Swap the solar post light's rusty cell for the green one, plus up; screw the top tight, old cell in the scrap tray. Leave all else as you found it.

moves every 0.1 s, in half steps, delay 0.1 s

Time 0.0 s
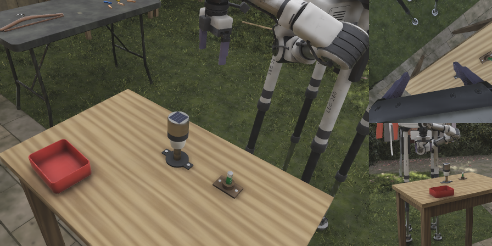C537 R526602468500600500544500410110e596569420

hold
B503498505
B511493517
B522487533
B533481549
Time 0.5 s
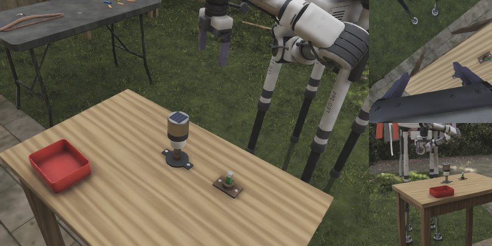C537 R525602465500600500546500411110e596569419

B542476561
B547473569
B548473571
B546475568
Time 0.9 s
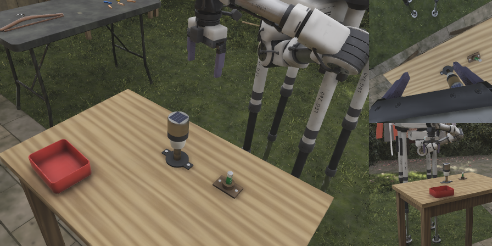C537 R517602442500600500563500422110e597569411

B541477561
B533481549
B522487534
B511494517
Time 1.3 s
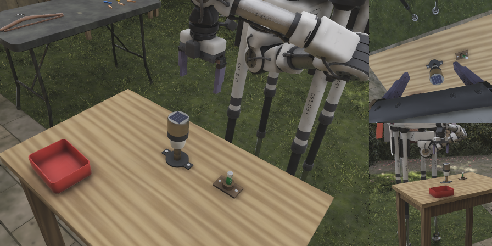C537 R515602425501600500573500432110e598569405

hold
hold
hold
hold
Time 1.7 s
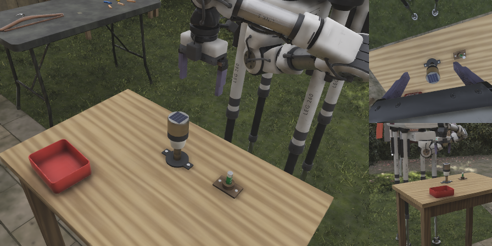C537 R515602423500600500574500433110e599569404

hold
R492500492500512500500
R484502483500522500500
R477508476500532500500
R474510473500536502500
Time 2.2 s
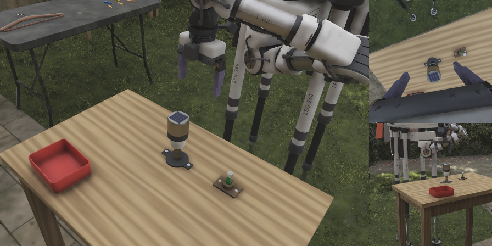C537 R514602422500600500569500428110e597571403

R474514473500538502500e474526481
R476520473500538500500e482510491
R477526476500538500500e488500497
R477528476500538500500e487506495
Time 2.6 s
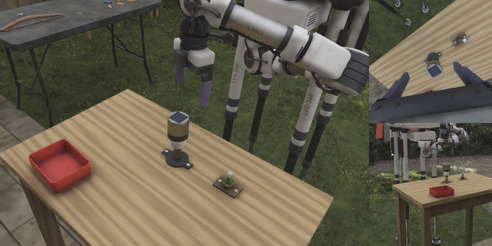C537 R509605416500600500548500412110e592575399

R477532476498538501500
R479538476498536500500
R484534481500530500500
R489528487500524500500
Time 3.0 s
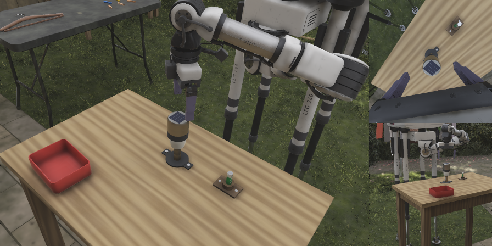C537 R504612411500600500523500403110e589579397

R494518492500514502500
R497508497500508500500
R498502500500502500500
hold
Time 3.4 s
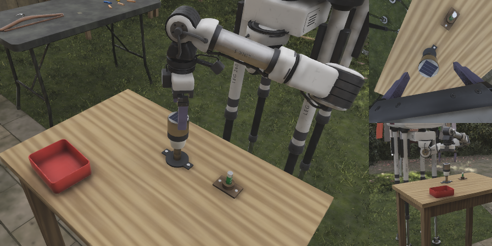C537 R502616409500600500511500401110e587583396

hold
hold
R499512504500500500483
R496524507500500500467
R496542507
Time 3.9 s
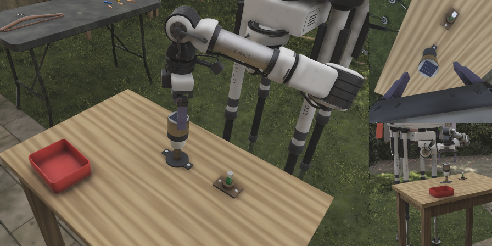C537 R502618410500600500511500401110e587584395

R499552506500500500467
R500550502
R500536500
R500520500
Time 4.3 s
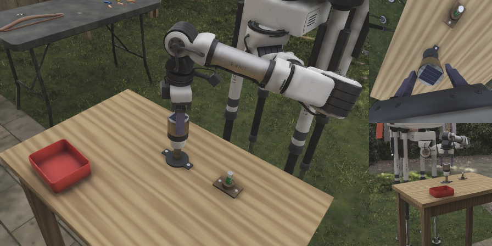C537 R502626411500600500511500401072e587588395

hold
hold
R500498500500500500460
R500500500500500500460
R500500500500500500460
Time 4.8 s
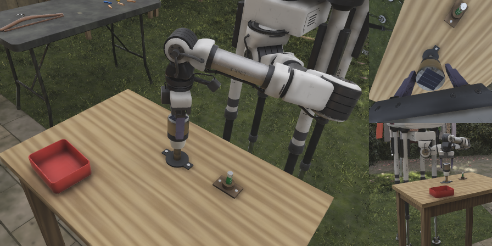C537 R502628411500600500511500401072e588589394

hold
hold
R500500500500500500460
R500500500500500500490
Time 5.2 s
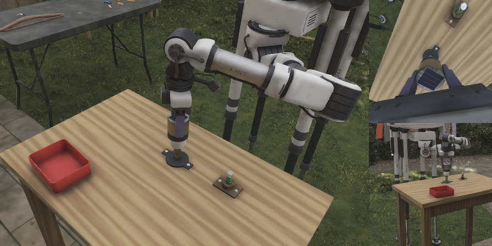C537 R502629411500600500511500401057e588589394

R500500500500500500490
R500500500500500500490
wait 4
R500500500500476500500
R500500500500450500500
R500500500500418500500
R500500500500396500500
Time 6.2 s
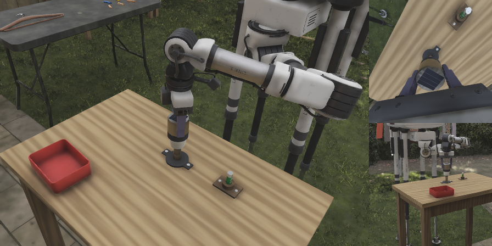C537 R502629411500600500526500403057e588588395

R500500500500384500500e511452515
R500500500500384500500
R500500500500384500500
R498500500502384500500
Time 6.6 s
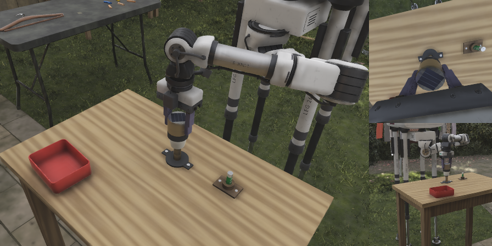C537 R502628411500600500585500448057e590579397

R498500500502382500500e502484507
R498500500500382500500e501494502
R498500500500384500500e499506498
R498500500500384500500e500498500
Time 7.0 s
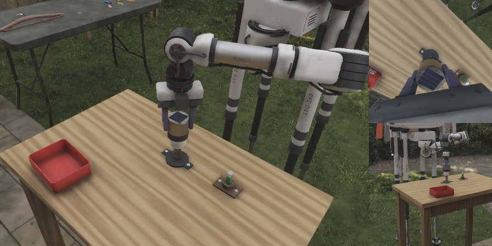C537 R502628411500600500593500536057e591574399

R498500500500384500500e499504498
R498500500500384500500e500498500
R498500500502384500500e500506498
R498500500502382500500e500500500
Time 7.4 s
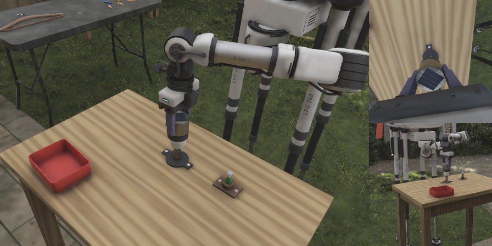C537 R502628411500600500547500588057e590574399

R498500500500382500500e499506498
R498500500502384500500e498500500
R498500500502384500500e499506498
R498500500502384500500e500498500
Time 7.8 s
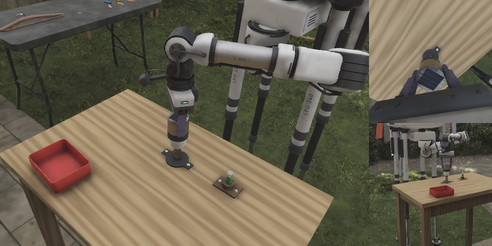C537 R502628411500600500468500595057e591574399

R498500500502384500500e499506498
R498500500502384500500e500500500
R498500500501382502500e500508498
R498500500500382502500e502502500
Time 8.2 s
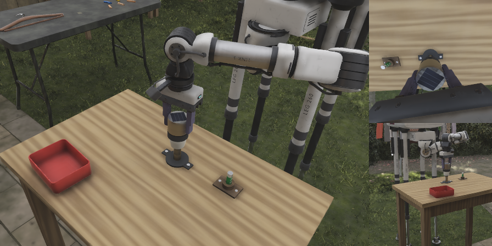C537 R502628411501600500405501533057e590574399

R498500500500384502500e500506498
R498500500501392502510
R498500500501428502500e503490505
hold
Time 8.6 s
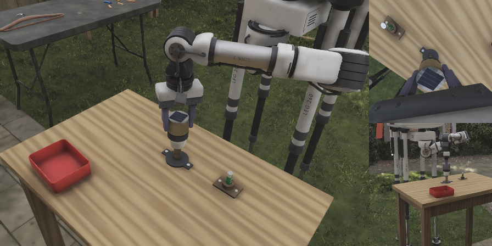C537 R502628411501600500410501457057e591573400

hold
hold
hold
hold
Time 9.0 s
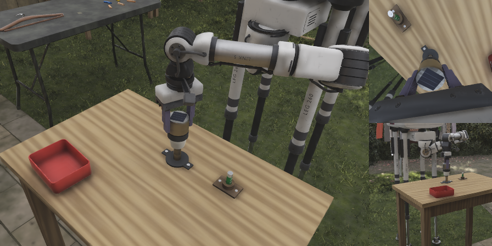C537 R502628411500600500412500452063e591573400

R500500500500500500500
R500500500500506500500
R500500500500542500500
R500500500500582500500
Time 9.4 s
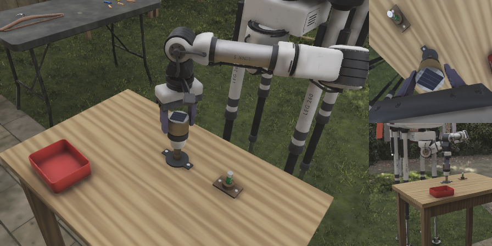C537 R502628411500600500410500456067e590574399

R500500500498606500500
R500500498498610501500
R502500500500610500500e492548483
R500500500500610500500e493536488
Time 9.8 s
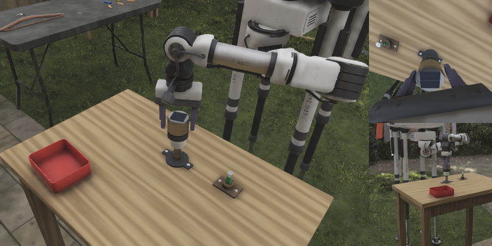C537 R502628411500600500403500526067e589583396

R500500500500610500500e497508497
R500500500498610500500
R500500500498610500500e501492502
R500502500500610500500
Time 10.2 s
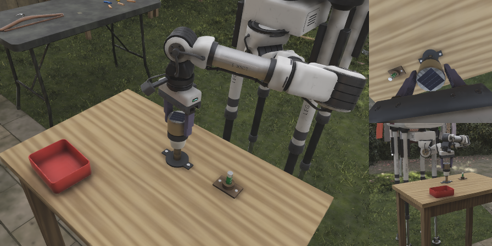C537 R502628411500600500441500580067e589585396

R500500498500610500500e503492503
R500500500500610500500e502498500
R500498500500610500500
R500500502500610500500e500500500
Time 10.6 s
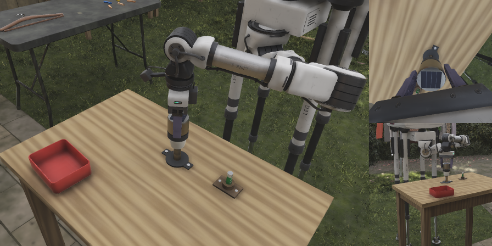C537 R502628411500600500523500597067e589585395

R500500500500610500500e500500500
R502500500498610500500e503490503
R500500500500610500500e500500500
R500500498500610500500e500500500
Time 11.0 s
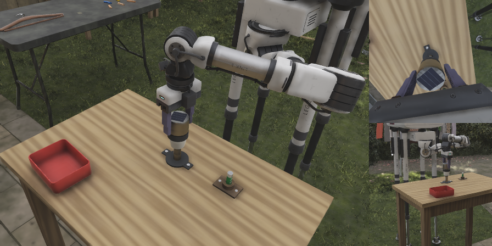C537 R502628411500600500584500554067e589584396

R498500500500610500500e504496501
R500500500500602500500
R500500500500568500500
hold
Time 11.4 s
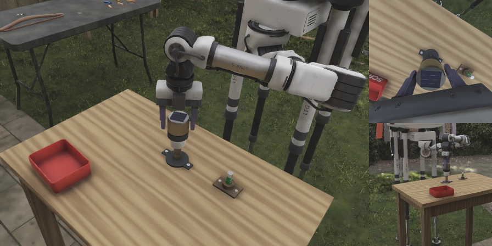C537 R502628411500600500599500484067e588586395

hold
R500500500500500500460
R500500500500500500460
R500500500500500500460
hold
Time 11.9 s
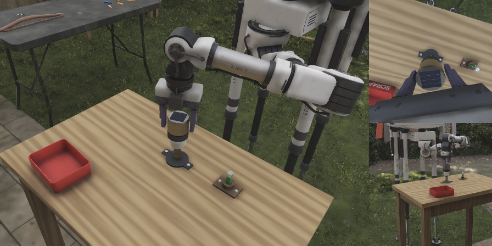C537 R502628411500600500598500478067e588586395

R500500500500500500460
R500500502500500500490
R500500502500500500490
R500500502500500500490
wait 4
R500500500500456500500
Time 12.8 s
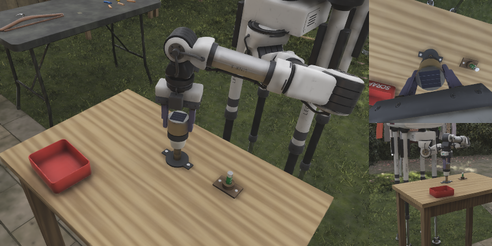C537 R502628411500600500598500479057e588586395

R500500500500414500500
R500500500500390500500
R500500500500390500500
R498500500500390500500e507448520
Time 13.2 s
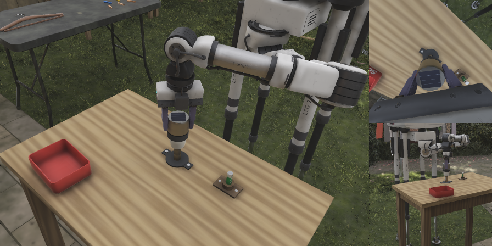C537 R502628411500600500597500526057e590581397

R500500500500390500500e505470512
R498500500500390500500e501488504
R498500500500390500500e499504498
R498500500500390500500e500500500
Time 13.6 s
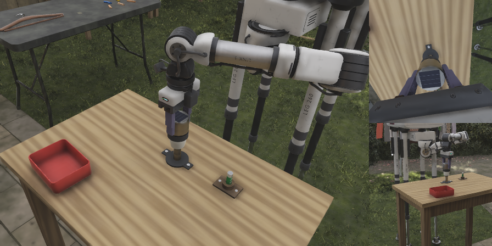C537 R502628411500600500543500590057e591575399

R498500500502390500500e499506498
R498500500502390500500e500504498
R498500500502390500500e500494502
R498500500502390500500e500500500
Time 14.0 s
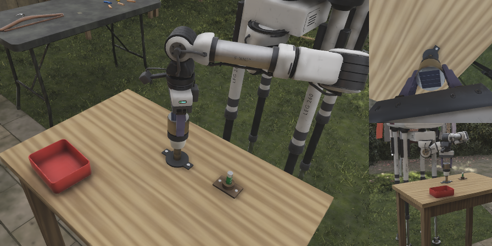C537 R502628411500600500477501597057e591575399

R498500500502390500500e500500500
R498500500502390500500e499510496
R498500500501390502500e500502500
R498500500501390502500e499508498
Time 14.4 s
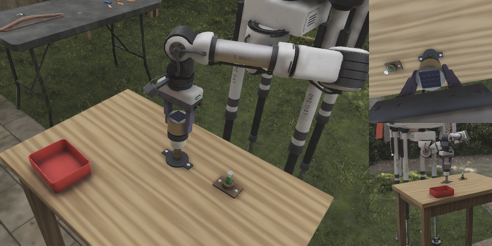C537 R502628411501600500411501546057e590574399

R498500500501388502500e501492504
R498500500501388502500e500506498
R498500500501396502510e502500500
R498500500501434502500
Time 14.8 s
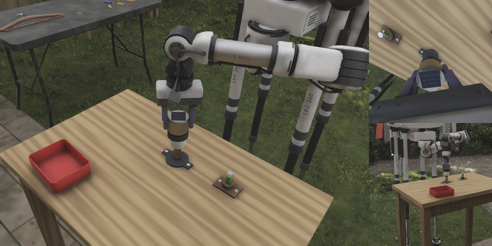C537 R502627411501600500404501471057e590574399

R498500500500472502500
hold
hold
hold
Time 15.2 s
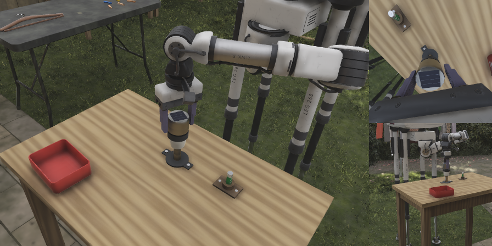C537 R502627411500600500412500452067e590573400

R500500500500508500500
R500500500500544500500
R500500500500582500500
R500500500500606500500e492548482
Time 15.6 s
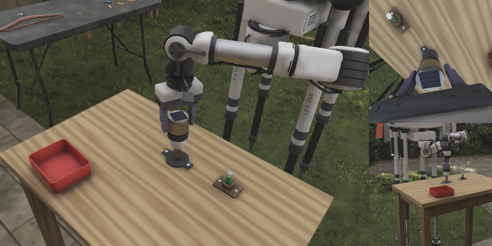C537 R502627411500600500408500462067e590574399

R500500500500610500500
R500500500500610500500
R500500498498610500500e497514495
R500500500498610500500e500504498
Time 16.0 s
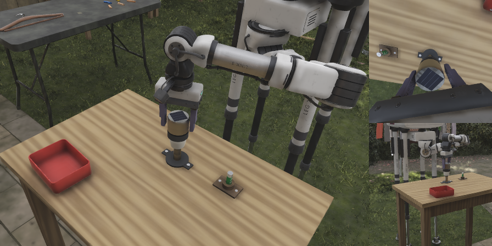C537 R502627411500600500410500544067e589584396

R500500500500610500500e500506498
R500500500500610500500e502500500
R500500498500610500500
R500500500500610500500e501492502
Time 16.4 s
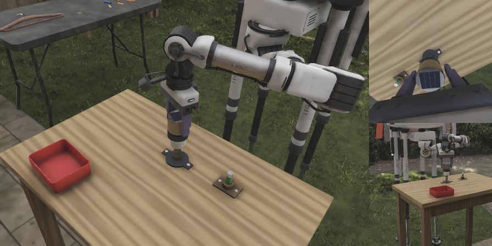C537 R502628411500600500457500590067e588584396

R500500500500610500500
R500500498498610500500e503490503
R500500500500610500500e502498500
R500500500500610500500e500500500
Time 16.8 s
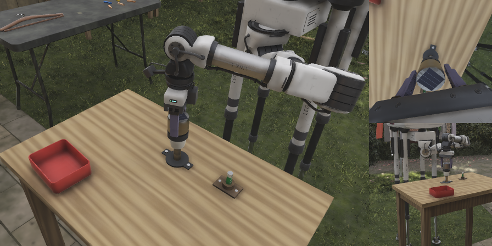C537 R502627411500600500541500591067e589584396

R500500500500610500500e502498500
R500500500500610500500
R500500500500610500500e503492503
R500502500500610500500e502500500
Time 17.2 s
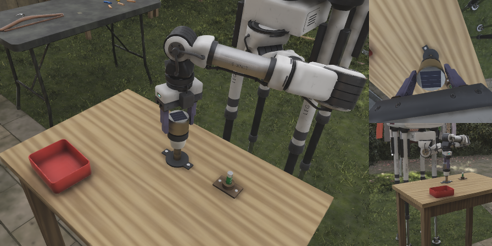C537 R502627411500600500593500537067e589584396

R500500498498604500500
R500500500500568500500
R500500500500528500500
hold
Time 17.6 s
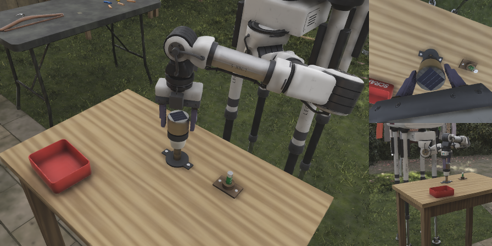C537 R502628411500600500598500480067e588586395

R500500502500500500460
R500500500500498500460
R500500500500500500460
R500500500500500500500
hold
